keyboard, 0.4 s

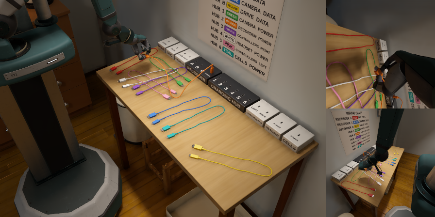R -112 812 1211, 40 89 -21, 46 0 89, 5, tips 18 32 106, 18 60 109, 6 45 63. Base. Camera 897, -3 68 73, 100 5 0

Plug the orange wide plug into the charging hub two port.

> d2 f28 s6 x5
